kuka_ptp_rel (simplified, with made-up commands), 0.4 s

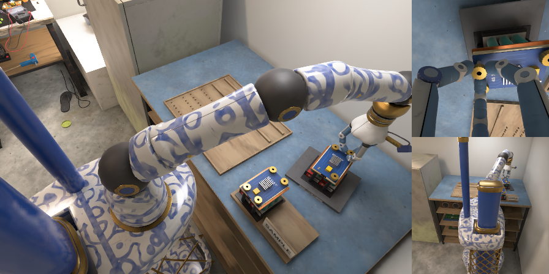R joints 26 57 7 49 -6 74 -173, 631 -243 971, -1 0 -100, -89 46 1, 16, tips 0 -18 146, 13 7 146, -13 7 146. Torso joints 568. Base. Camera 16 -317 1597, 38 48 -79, 79 -61 2

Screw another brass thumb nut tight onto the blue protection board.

PTP_REL {A1 1.20, A2 0.92, A3 2.90, A4 0.12, A5 -2.67, A6 -0.73, A7 1.15}
GRIP(1.0)
